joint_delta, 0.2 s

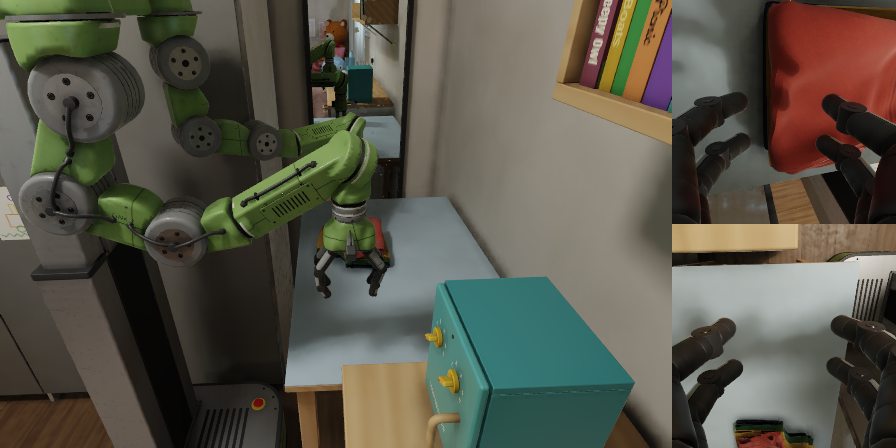R joints -4 -27 78 67 106 163 -70, 443 -174 976, -1 0 -100, -100 0 1, 70, tips 18 -43 147, 18 43 147, -18 43 147, -18 -43 147. L joints 30 2 60 32 149 126 -163, 495 377 871, 0 -25 -97, -1 -97 25, 54, tips 18 35 147, 18 -35 147, -18 -35 147, -18 35 147. Torso joints 760. Base. Camera 407 -785 1444, 2 88 -48, 100 -4 -2

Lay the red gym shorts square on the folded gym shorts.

R500500500500500500500501t500500500i500500500m500500500r500500500 L490486530505474523498505t500502500i500498500m500498500r500502500 B500500500
